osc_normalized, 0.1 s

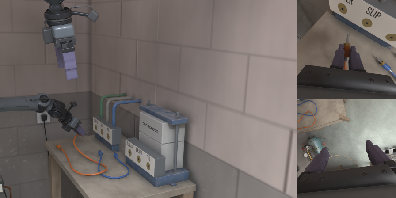R 379 -21 517, 11 22 -97, 35 -92 -17, 94. L 321 799 79, 48 52 -71, 74 -67 0, 17. Base. Camera 524 -992 648, 8 97 -21, 100 -7 3

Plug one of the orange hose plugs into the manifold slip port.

[0.000, 0.000, 0.000, 0.000, 0.000, 0.000, -1.00, 0.032, 0.003, 0.003, 0.002, 0.003, -0.119, 0.99, 0.000, 0.000, 0.000]
